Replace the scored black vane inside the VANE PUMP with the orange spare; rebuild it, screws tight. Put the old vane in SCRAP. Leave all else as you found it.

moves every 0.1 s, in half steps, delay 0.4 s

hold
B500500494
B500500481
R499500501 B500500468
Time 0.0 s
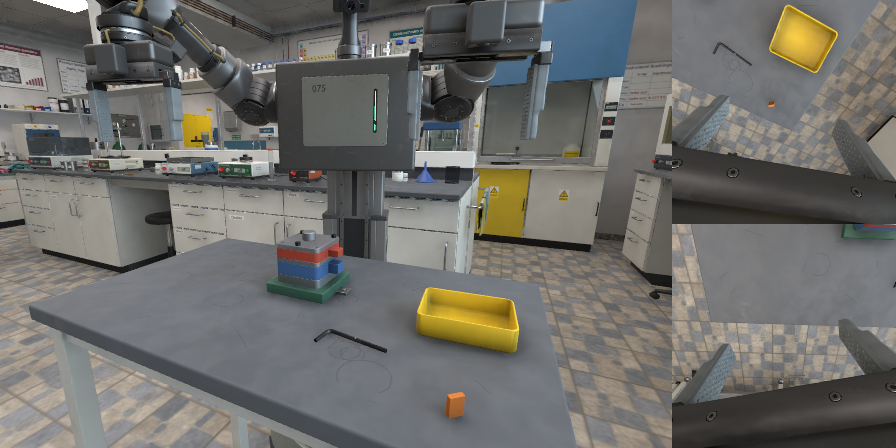C513 R424500383500600500598500481110e393420436 L535501348500600500598500481110e577420395

R494500503 L493498501 B500500466
B500500478
R500500500 L501498501
hold
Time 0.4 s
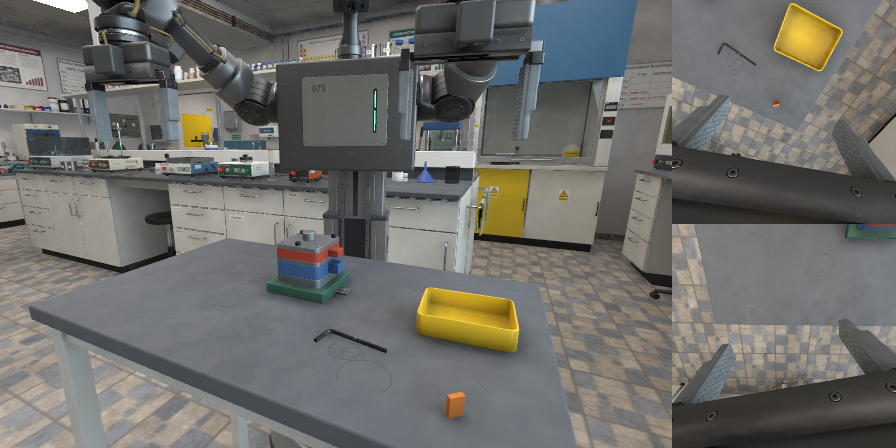C513 R420500385500600500597500478110e392420439 L531501347500600500597500478110e575420393

L511502497
hold
hold
hold
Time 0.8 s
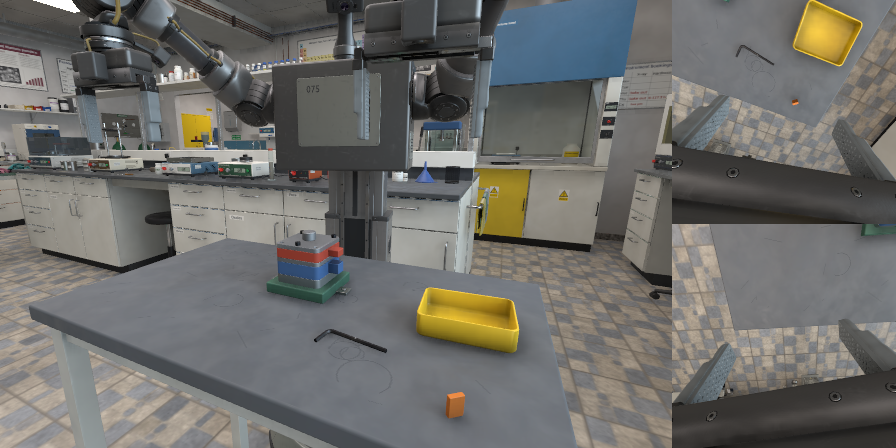C513 R412500391501600500596499472110e388420447 L520500347501600500596499472110e567420389

hold
hold
hold
hold
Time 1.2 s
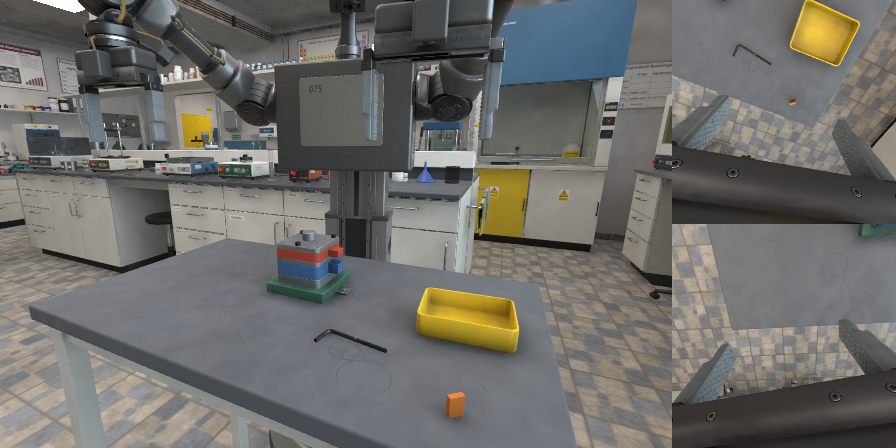C513 R414500390500600500596500473110e388420446 L522500347500600500596500473110e568420389

R511504500500484500460 L499504501500514500500
R525510500500462500460 L496510501500534500500
R552520499500432500460 L499520501500562500500
R574526498500406500460e534496475 L500530500500586500500
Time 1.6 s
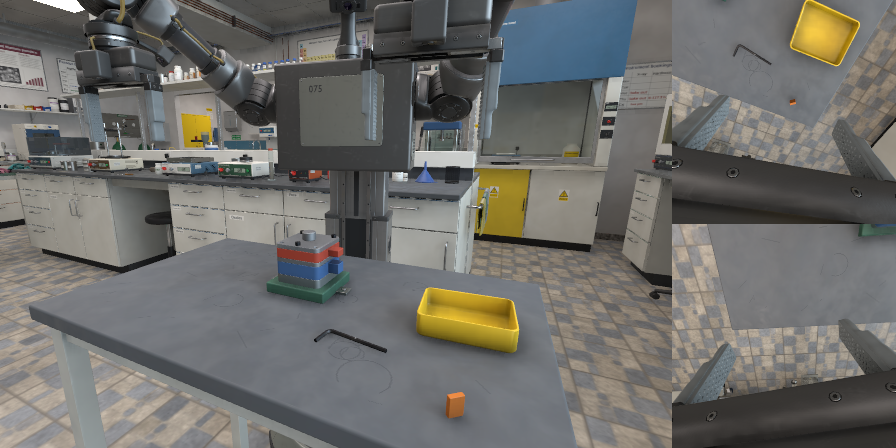C513 R414500390500600500596500473110e388420446 L523501347500600500596500473110e568420389

R583528497500392500460e544492471 L500534500500600500500e499512493
R585530498500388500460e549494470 L499534501500606500500e503522486
R586532500500386500464e551496467 L497536503500608500500e504524485
R585532498500386500500e556498468 L496536501500608500500e503522486
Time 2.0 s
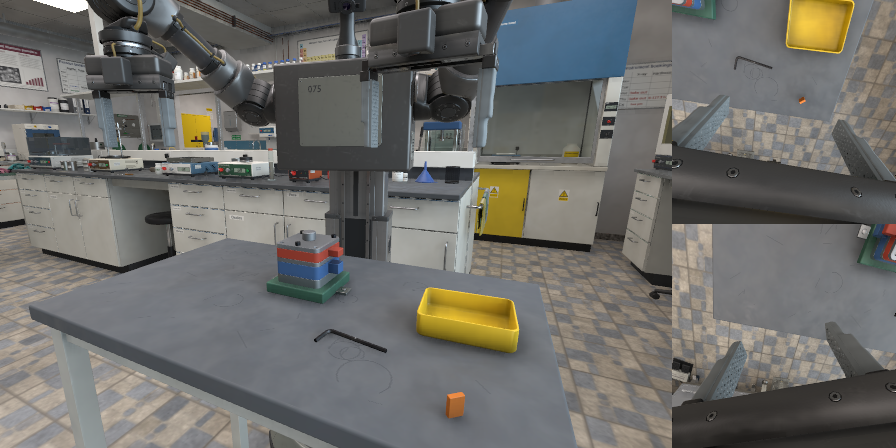C513 R421503390500600500600500508077e390420444 L522503347500600500583500444110e568421389

R586532500500384500500e560500467 L494536503500610500500e502524487
R586530500500384500500e564500468 L497536503500610500500e502522487
R588530498500386500500e567500471 L499534501500608500500e502524487
R586530497500386500500e571502473 L497534503500608500500e500520489
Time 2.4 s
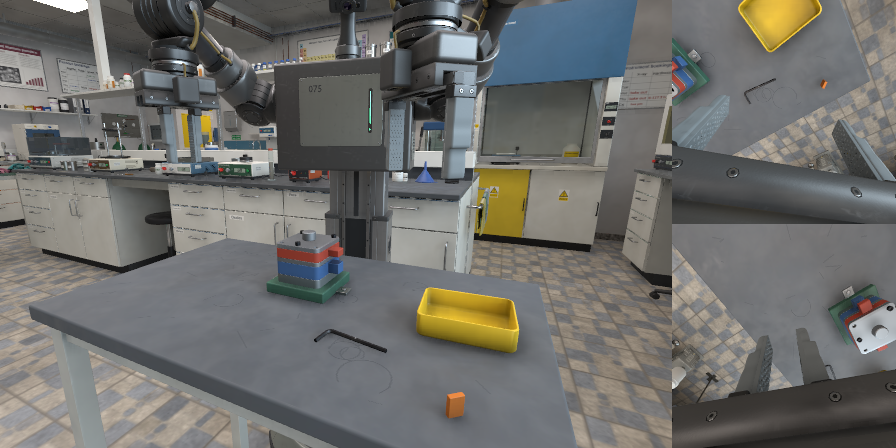C513 R439509390500600500564500577020e400419438 L521511347500600500522500402110e568424387

R585530498500386500500e572504474 L496536501500608500500e500524489
R585530498500384500500e577504478 L496536501500610500500e500522489
R582532498501388499500e577506481 L496536501499608501500e502526487
R579530498501394499500e575506485 L497534503500608500500e500522492
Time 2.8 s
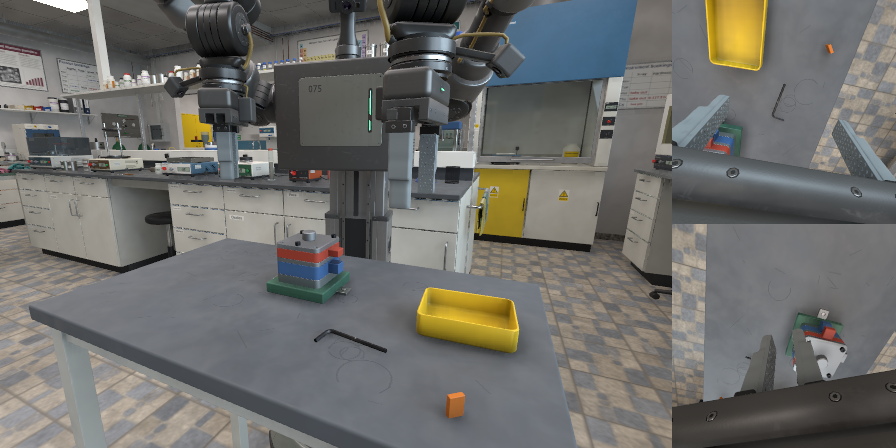C513 R456516390499600500487500599019e414419431 L521518347500600500447500415110e568429384

R561520499499420499500 L497532503500604500500e499522490
R540514501499446499500 L497532503500598500500e496518493
R518506499499474499500 L496524501499576501500e499516493
R506502500500490500500 L496516501500552500500e503516494
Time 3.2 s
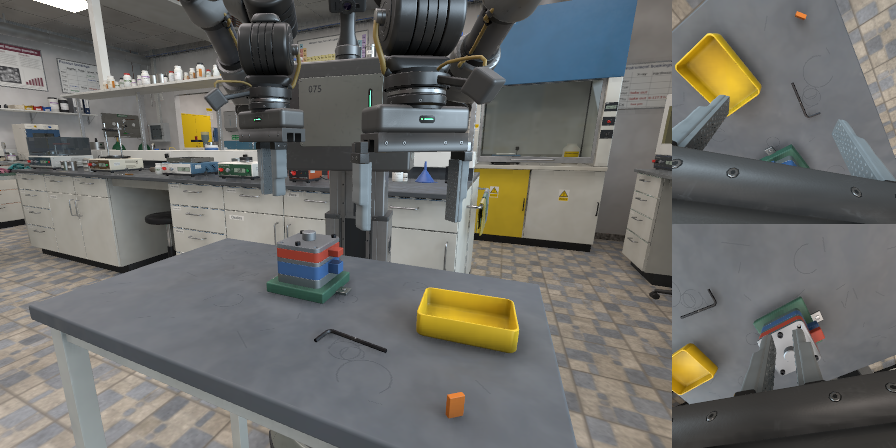C513 R472522389499600500425499566019e430420426 L520525348500600500405500468110e568434382

L497506500500524500500e503512494
hold
hold
L501500501
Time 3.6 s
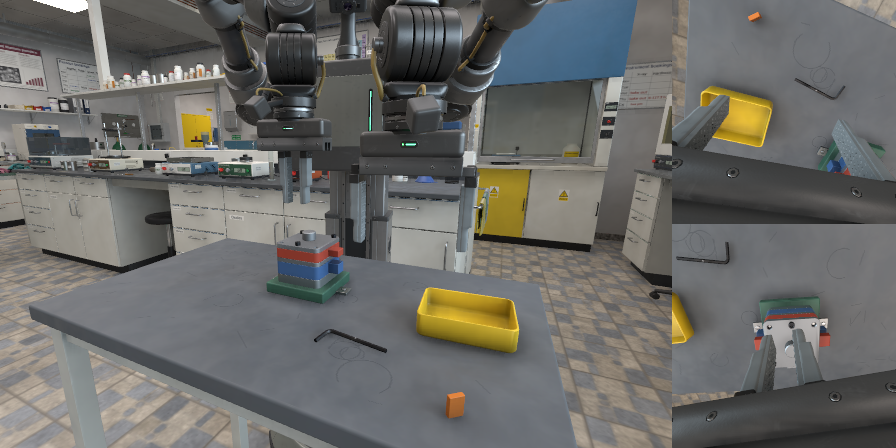C513 R481525389500600500404500528019e440421425 L519532348500600500408500538110e567438380

hold
hold
R498518507
R498542516
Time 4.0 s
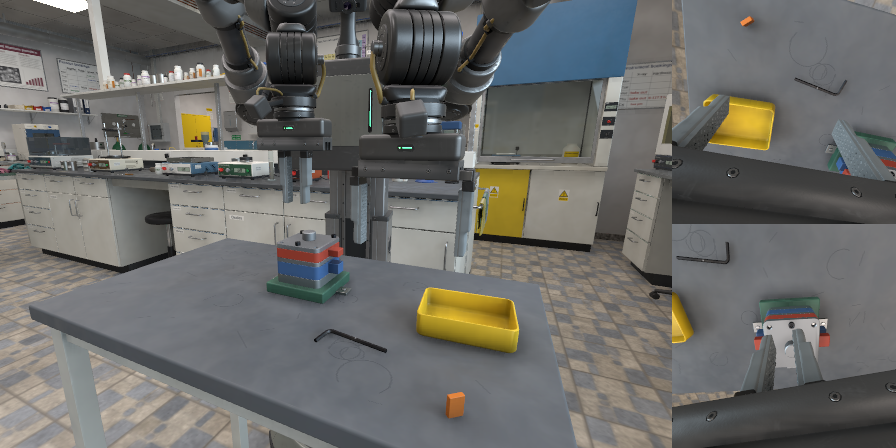C513 R481525389500600500404500528019e440421425 L519532348500600500410500544110e568439380

R498570524e486550472
R498586524e484570463
R498576516e491560470
R500552506500498500480
R501524501
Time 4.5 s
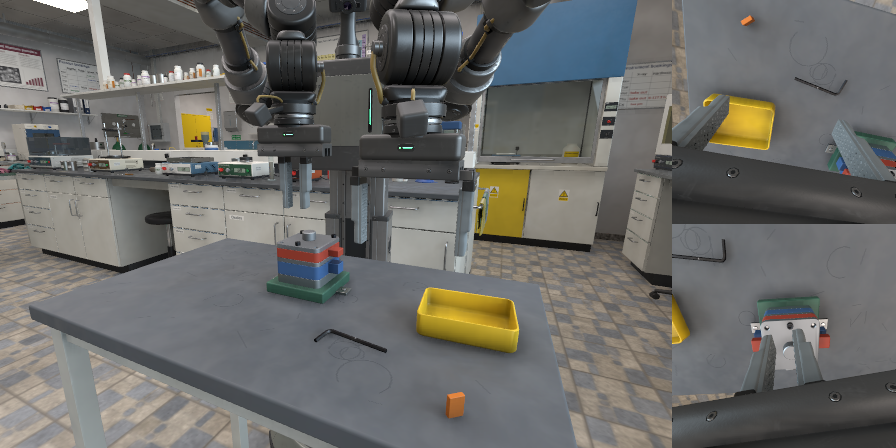C513 R481529391500600500404500528019e439423423 L519532348500600500410500544110e568439380

hold
hold
R501502501500494500500
R501502501500462500500e490510496
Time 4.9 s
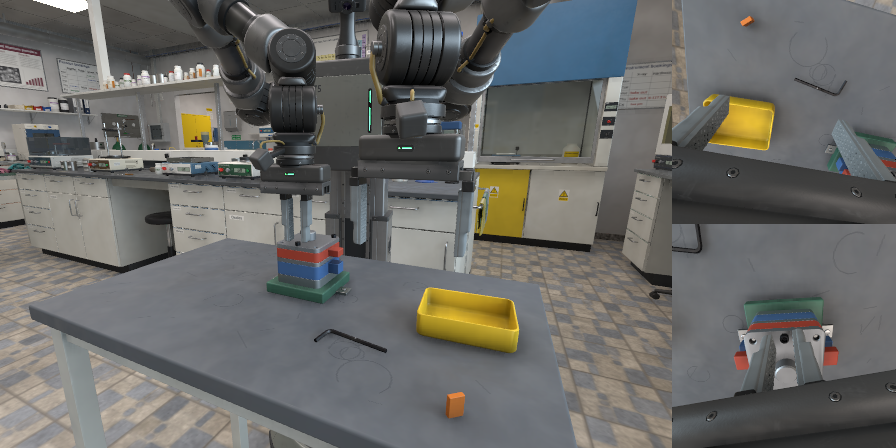C513 R481544394500600500404500527015e438434417 L519532348500600500410500544110e568439380

R501502501500426500500
R501502501500406500500e493506498
R501502501500400500500
R501502501501402499500
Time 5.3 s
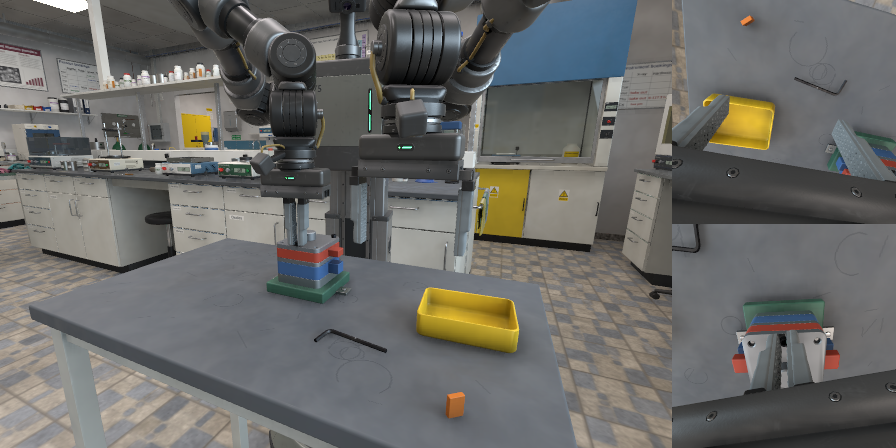C513 R481544394500600500404500527008e438435417 L519532348500600500410500544110e568439380

R501502501500402500500e496502499
R501502501500402500500
R501502501500406500510e499502499
R500502500500438500508
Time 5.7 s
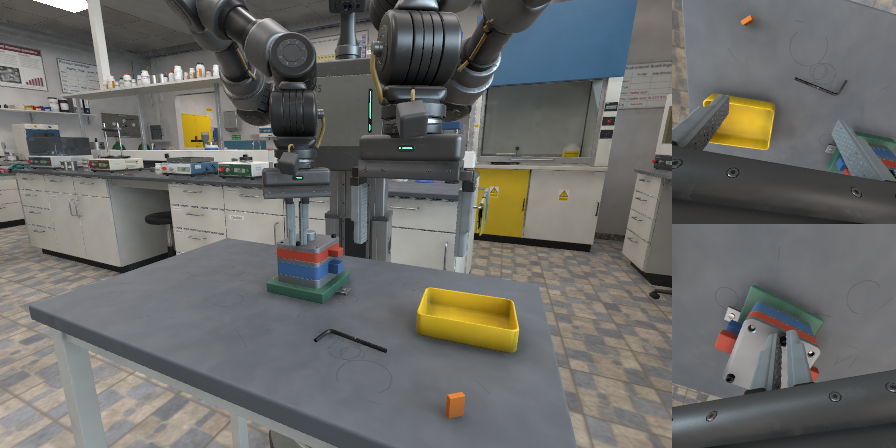C513 R481544394500600499405499468008e437436417 L519532348500600500410500544110e568439380

hold
hold
R499498501
R491496506
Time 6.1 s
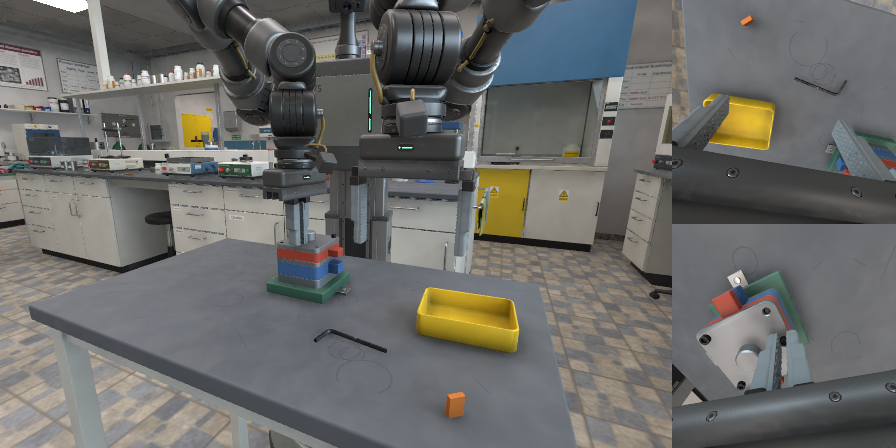C513 R481544394500600499440499420007e437435417 L519532348500600500410500544110e568439380

R481496510
R476498510
R477500505503498500484
R479500493
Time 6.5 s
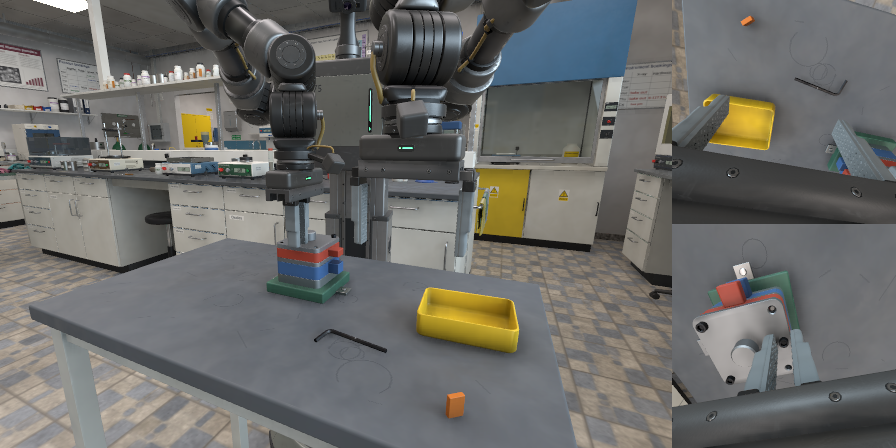C513 R481545394500600499456499410015e437435417 L519532348500600500410500544110e568439380

R485500481500500500500
R497500477
R510500482
R518498493
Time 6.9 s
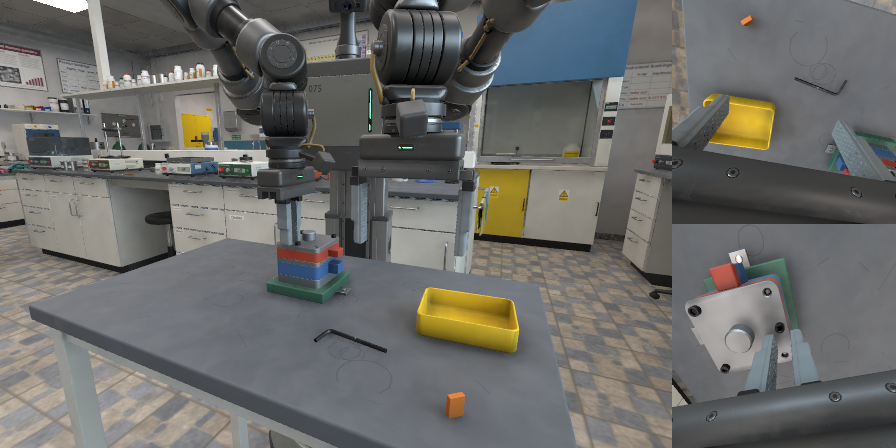C513 R477544396500600500456500410015e433435418 L519532348500600500410500544110e568439380

R520498503
R521500502
R521500496
hold
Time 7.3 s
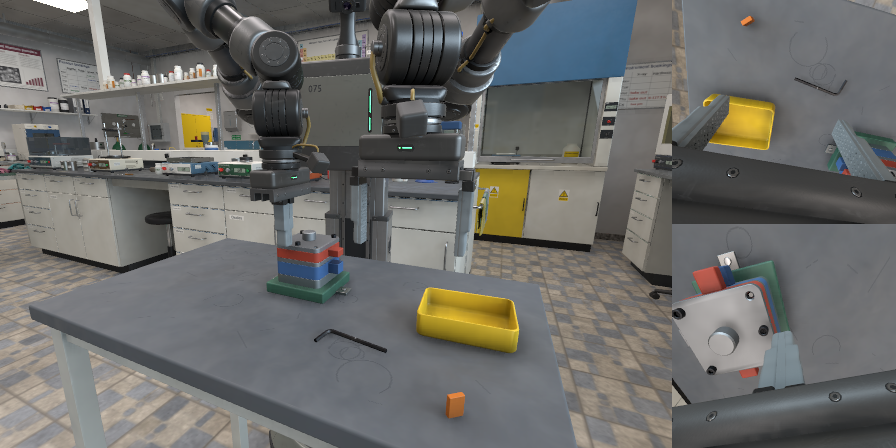C513 R476544391501600500456500410000e433435417 L519532348500600500410500544110e568439380

R513500502
hold
hold
R500494497 L499502501500508500460
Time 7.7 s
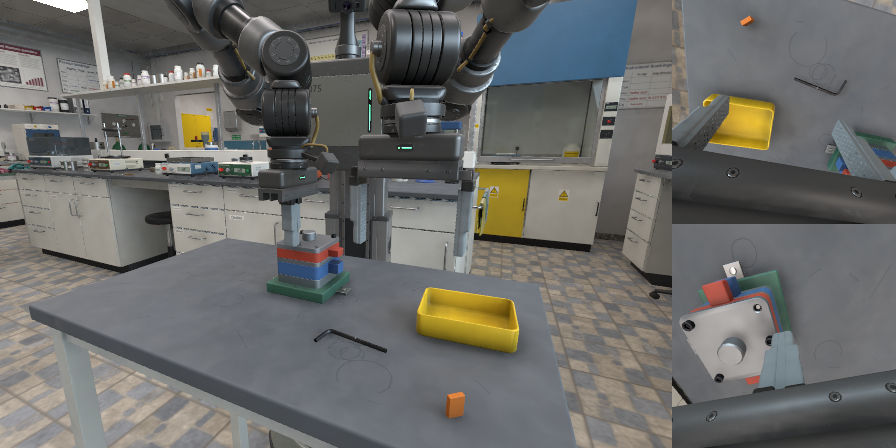C513 R479544391500600499456499410000e436436417 L519532348500600500410500544110e568439380

R496482493 L497506503500516500460
R493456493 L494512506500526500460
R489438497 L490516507500534500460
R473446498 L487518507500538500460
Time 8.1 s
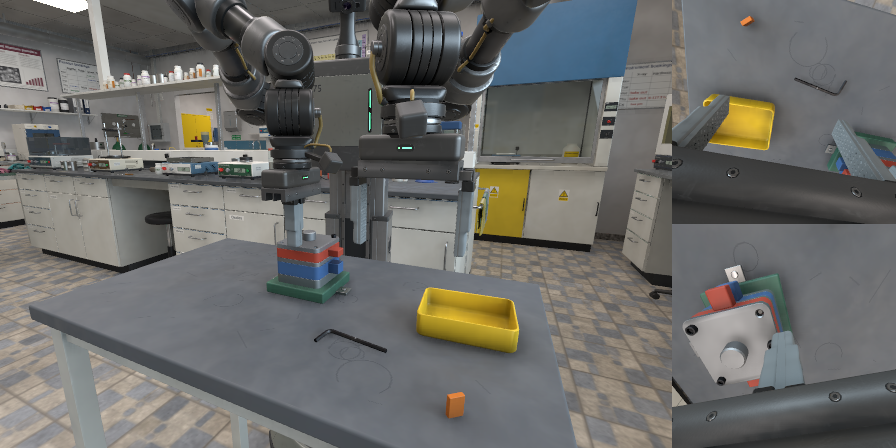C513 R480544391500600499456499410000e437436417 L519532348500600500410500544110e568439380

R455466497 L487518507500538500466
R431490492 L489518506500538500500e494518494
R410508490 L487518504500538500500e497520494
R400516489e425514509 L487518504500538500500e492514497
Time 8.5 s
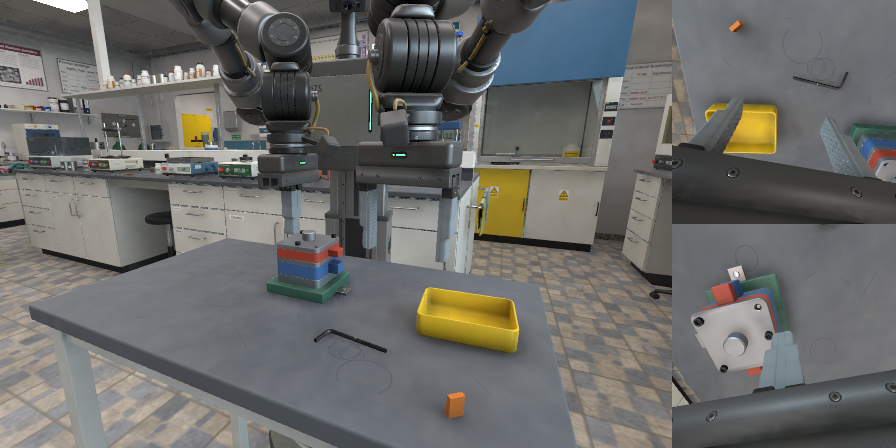C513 R479536390500600499456500410000e435431419 L518535349500600500419500558076e566440380

R403516489e422524509 L489518506500538500500e487504498
R424512493e433528506 L490518507500538500500e489504500
R449508496e450526504 L490518507500540500500e492512497
R476504498e475518500 L490518507500540500500e494520494
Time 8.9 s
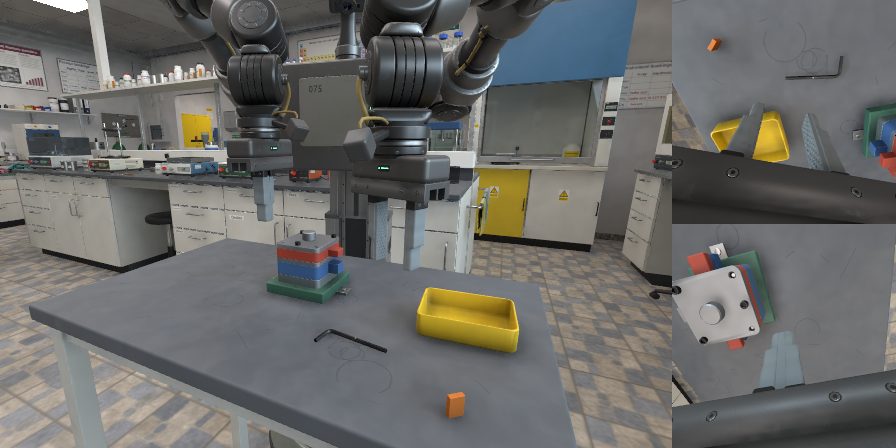C513 R466533388501600499456500410000e425428422 L516538350500600500438500578042e565443379

L490518504499538501500
L491518506500538500500
L489516506500538500500
L487518507500538500500
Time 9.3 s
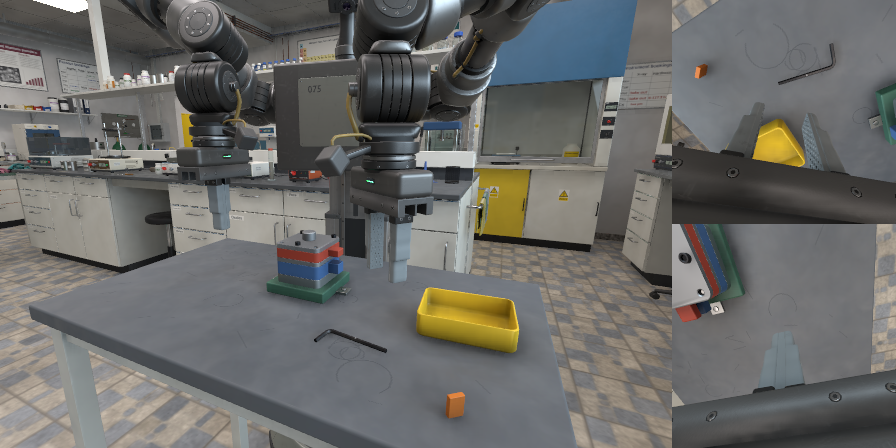C513 R449536387501600500456500410000e411433424 L513542351500600500462500592042e562444378

L487518507500538500500e492514497
L490518507500538500500e493520496
L490518504500540500500e492516497
L490518504500538500500e487512498
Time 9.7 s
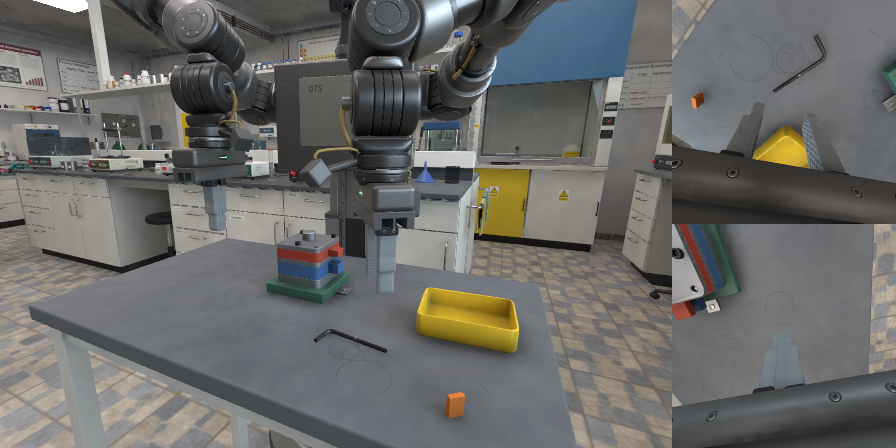C513 R449536386500600500456500410000e410434424 L511546352500600500489500599042e560447378

L490518507500538500500
L489518508500538500500e490512498
L487518507500538500500e492518497
R500500500 L490524504500534500500e493524496
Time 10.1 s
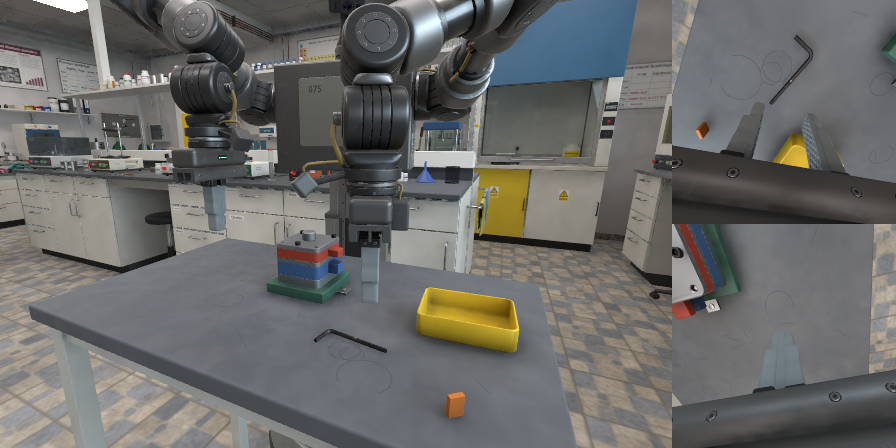C513 R449536386500600500456500410000e410434424 L509550353500600500517500599042e558450377

L493530504500528500500
L496538504500518500500
L499538501500510500500
L500526500
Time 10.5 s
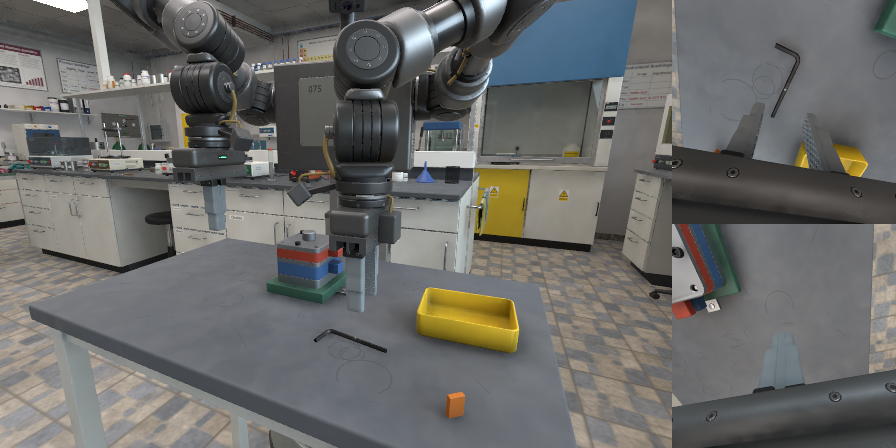C513 R449536386500600500456500410000e410434424 L507553355500600500540500592042e555453377

hold
hold
L499500501
R500498500 L499502501499500501478
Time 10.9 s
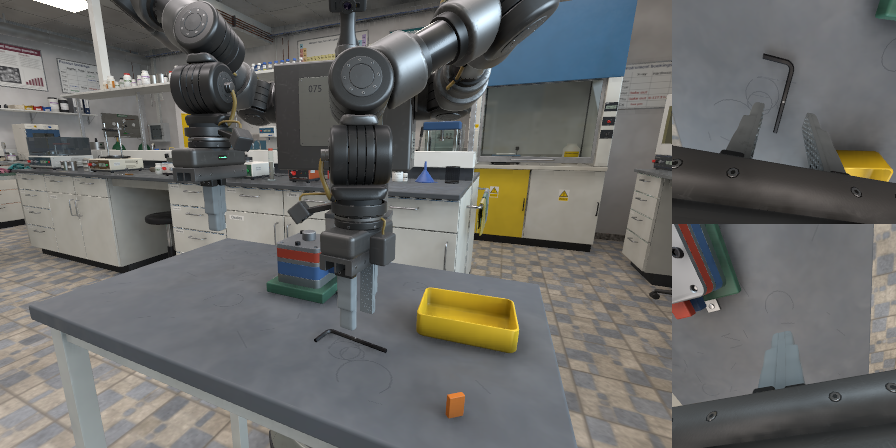C513 R449536386500600500456500410000e410434424 L505561355500600500556500583042e553458376

R500490500 L500508500
R500480500 L501516499500500500500
R500476500 L501522499
R500478500 L501522499e500524497
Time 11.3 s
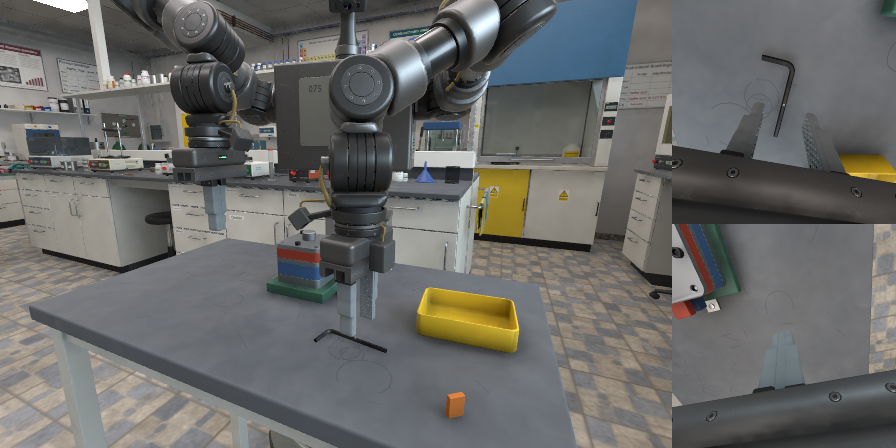C513 R449536386500600500456500410000e410434424 L505562355500600500556500583042e553459376

R500486500 L501520499e503524497
R500494500 L501518499e503522497
L500510500e501514499
Le504508499
